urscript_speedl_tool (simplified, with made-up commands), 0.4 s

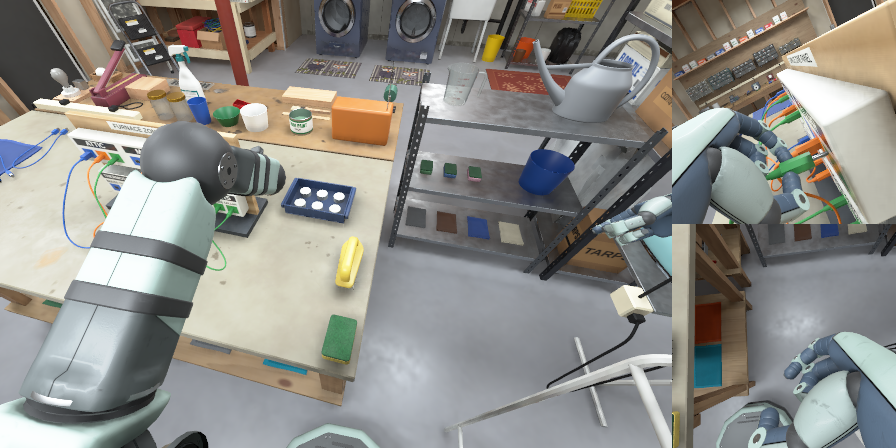R 397 330 271, -81 58 -6, 47 72 51, 20, tips 14 17 90, 14 62 91, 5 37 63, -8 34 55. L -322 463 554, -30 81 50, 91 40 -11, 2, tips 13 -28 90, 17 -47 92, 6 -38 53, -9 -36 47. Base. Head 10 49. Camera 679, 0 75 66, 100 0 0

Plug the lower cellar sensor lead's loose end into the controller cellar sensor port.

right: speedl(in_tool([0.000, 0.000, 0.000, 0.00, 0.00, 0.00]), a=5)
right: rq_move(191)
right: set_thumb([0.000, 0.000, 0.000])
right: set_index([0.000, 0.000, 0.000])
right: set_middle([0.000, 0.000, 0.000])
right: set_ring([0.000, 0.000, 0.000])
left: speedl(in_tool([-0.001, -0.005, 0.005, 0.00, 0.00, 0.00]), a=5)
left: rq_move(255)
left: set_thumb([0.000, 0.000, 0.000])
left: set_index([0.000, 0.000, 0.000])
left: set_middle([0.000, 0.000, 0.000])
left: set_ring([0.000, 0.000, 0.000])
set_base([0.000, 0.000, 0.000])
set_head([0.00, 0.00])
